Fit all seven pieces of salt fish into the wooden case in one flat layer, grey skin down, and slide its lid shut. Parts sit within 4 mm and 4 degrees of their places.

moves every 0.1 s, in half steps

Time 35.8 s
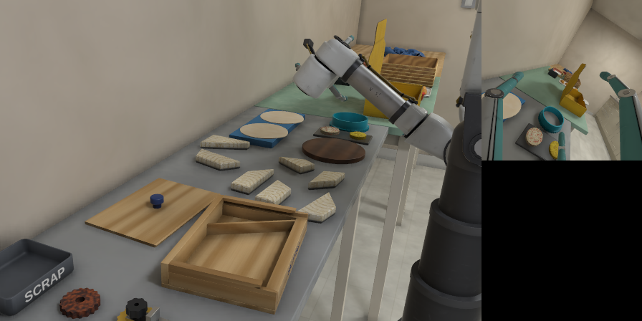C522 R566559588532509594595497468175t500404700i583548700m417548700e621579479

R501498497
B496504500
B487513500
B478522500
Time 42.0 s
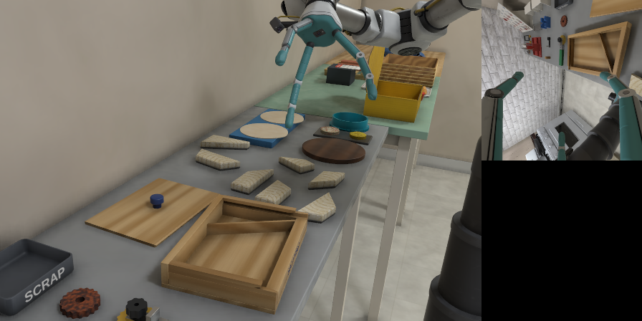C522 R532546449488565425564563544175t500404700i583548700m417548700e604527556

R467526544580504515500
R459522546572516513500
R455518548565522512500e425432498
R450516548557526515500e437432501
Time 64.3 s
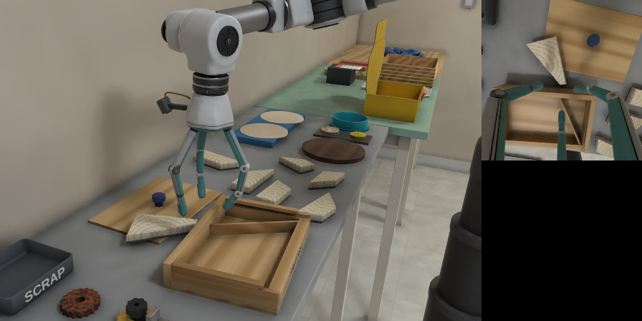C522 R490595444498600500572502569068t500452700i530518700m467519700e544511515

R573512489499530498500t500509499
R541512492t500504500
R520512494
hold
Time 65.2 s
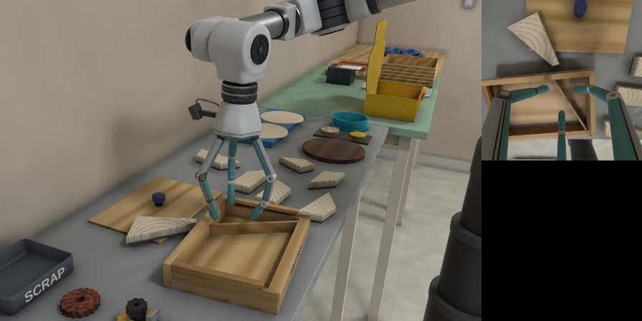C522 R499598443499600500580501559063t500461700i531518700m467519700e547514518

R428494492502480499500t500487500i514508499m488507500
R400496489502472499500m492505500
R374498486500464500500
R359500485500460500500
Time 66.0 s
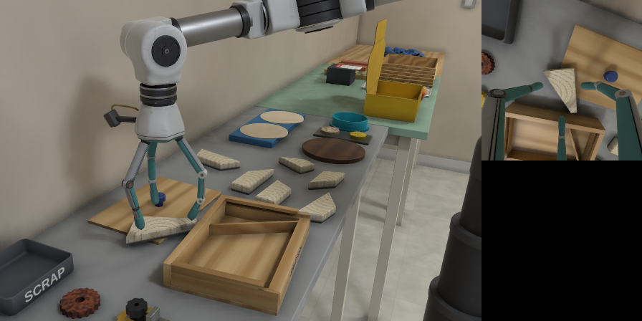C522 R467599440501600500558499582091t500448700i545526699m456526700e536510493

R490522498
R499514498
hold
hold
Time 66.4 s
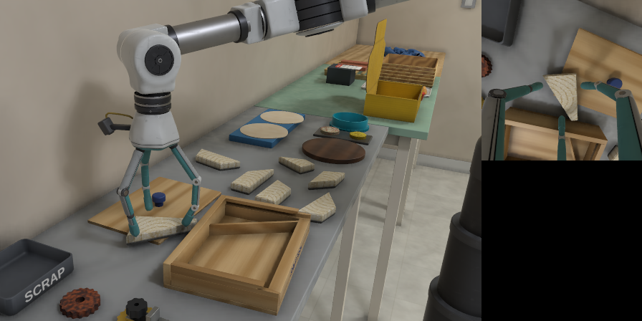C522 R465603440500600500556500583091t500448700i545526699m456526700e536512491

hold
hold
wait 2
R502512499
R502524499
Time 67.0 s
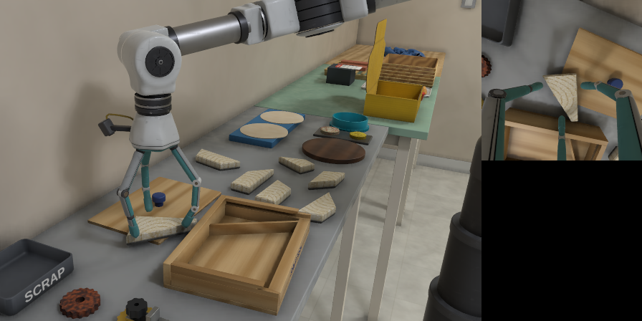C522 R465604440500600500556500583091t500448700i545526699m456526700e536512491

R502530499
R502528499
R502520499
R502512499
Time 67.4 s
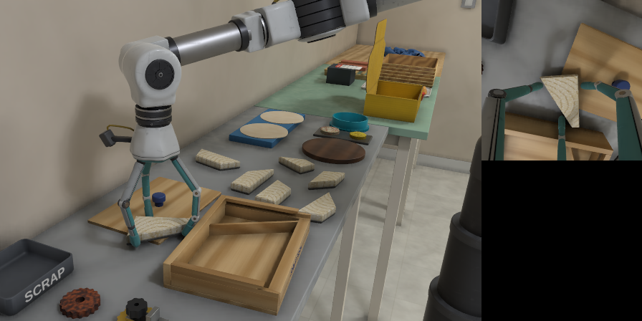C522 R465608440500600500556500583091t500448700i545526699m456526700e537514489

hold
hold
hold
hold
Rt500514500i492495501m512493500
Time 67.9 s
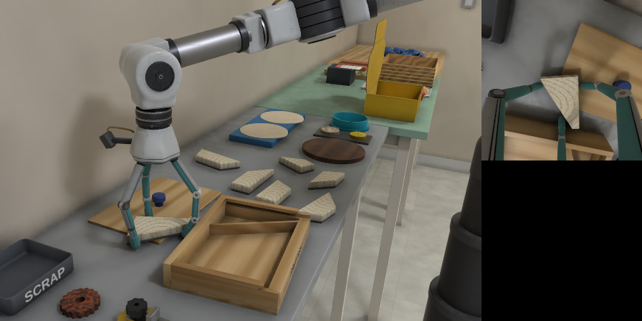C522 R465609440500600500556500583090t500449700i545526699m456526700e537515489

hold
Ri493496500
Rt500504500
Rt500504499i495497499m503498499
Rt500505499i492496499m504498499
Rt500505498i491494498m505498499
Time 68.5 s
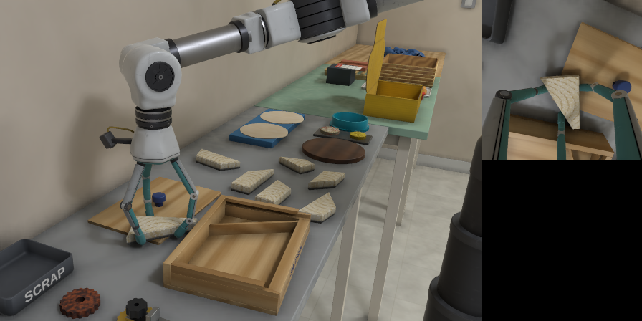C522 R465609440500600500556500583067t500462699i538523700m467518699e537515489

Rt500505499i489492498m505499500
Ri489491498m505500500
Rt500504500i488490498
hold
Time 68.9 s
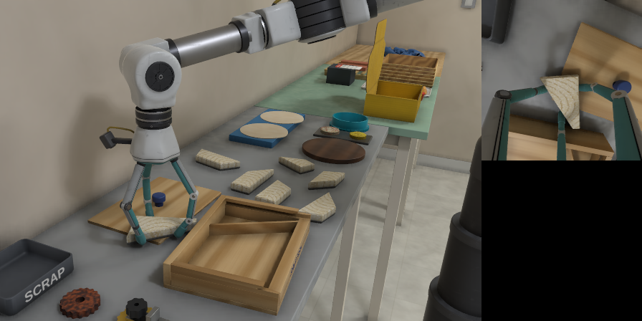C522 R465609440500600500556500583066t500462699i538522699m468518699e537515489

hold
R501482497
R504460498
R510428497500502500500
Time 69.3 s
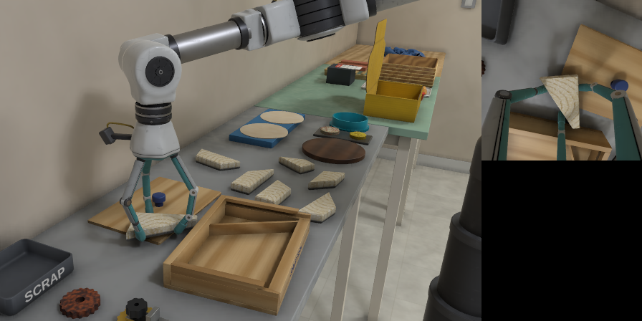C522 R465606440500600500556500583066t500462699i538521699m468518700e537514490

R525410501500506500500
R567422504500516500500
R612452508500526500500
R645478511500532500500
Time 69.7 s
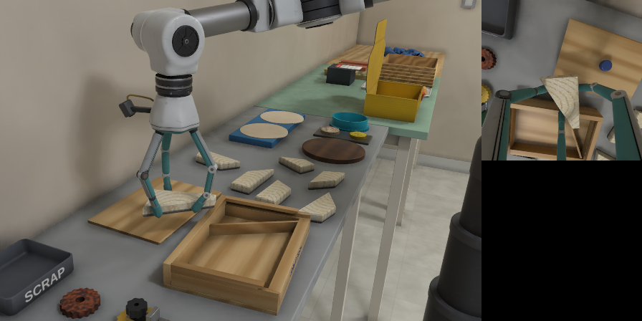C522 R476595441499600500564501577066t500462699i538521699m468518700e538509501

R656492514500534500500
R643498512500532500500e547522586
R621504507499528498500
R585510503499520498500
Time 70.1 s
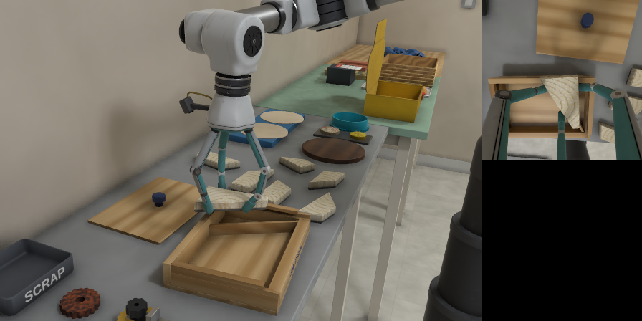C522 R498595443498600500576502565066t500462699i538521699m468518700e545511517

R550514501
R524516499
R510512497501502497500
R503506496
